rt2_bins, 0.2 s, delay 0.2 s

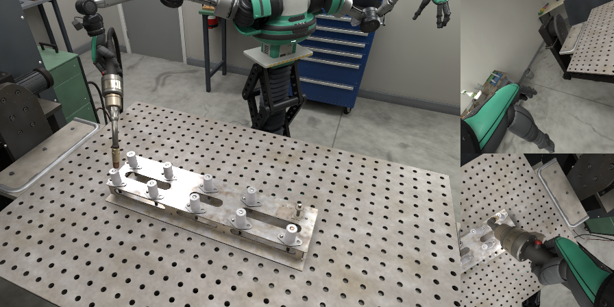R 10 -764 391, 47 58 -67, -33 -59 -74, 5, tips 21 47 120, 18 79 124, 4 56 124, -12 61 121, -28 65 109. L 367 464 460, 0 0 -100, -100 0 0, 96, tips 15 12 123, 21 -106 124, 4 -106 125, -13 -107 122, -28 -104 102. Base. Camera 1149 -982 916, -66 39 -64, 52 86 0

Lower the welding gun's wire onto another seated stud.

0 127 129 134 128 128 128 255 128 128 128 128 128 128 128 128 128 128 128 128 128 128 128 128 128 128 128 128 128 0 128 128 128 128 128 128 128 128 128 128 128 128 128 128 128 128 128 128
